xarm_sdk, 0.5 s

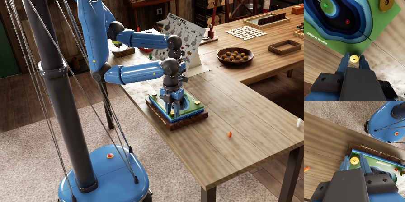R 293 -417 78, 0 0 -100, -51 86 0, 33. L 431 -205 78, 1 0 -100, -41 91 0, 33. Base. Camera -193 -1357 830, 32 78 -54, 90 -43 -8
right.set_servo_cartesian([292.7, -417.5, 77.9, 179.9, -0.1, -149.6])
right.set_gripper_position(296)
left.set_servo_cartesian([431.2, -204.6, 78.4, -179.7, 0.3, -155.9])
left.set_gripper_position(300)
base.move(0.0, 0.0, 0.0)

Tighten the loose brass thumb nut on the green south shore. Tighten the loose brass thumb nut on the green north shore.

right.set_servo_cartesian([293.0, -417.8, 78.2, 179.9, 0.1, -86.1])
left.set_servo_cartesian([431.2, -205.0, 78.6, -179.5, -0.1, -92.8])
base.move(-0.1, -0.1, 0.0)
